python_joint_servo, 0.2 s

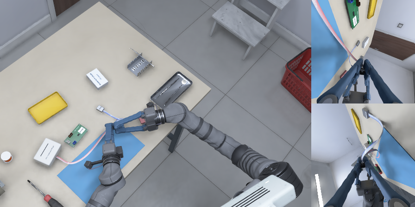R joints 21 22 -22 99 -107 55 -140, 598 -21 100, 43 89 -13, -34 2 -94, 13. L joints 45 36 -66 112 15 -46 -13, 621 1 92, 79 -54 -29, 34 -2 94, 3. Camera 126 357 1466, 30 -37 -88, -64 -76 10
right.servo_j([0.374, 0.382, -0.383, 1.724, -1.865, 0.964, -2.452])
right.gripper.move(0.013)
left.servo_j([0.777, 0.621, -1.157, 1.960, 0.258, -0.812, -0.222])
left.gripper.move(0.003)

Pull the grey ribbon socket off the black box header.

right.servo_j([0.370, 0.387, -0.378, 1.729, -1.864, 0.965, -2.451])
right.gripper.move(0.000)
left.servo_j([0.778, 0.629, -1.156, 1.957, 0.258, -0.806, -0.224])
left.gripper.move(0.000)
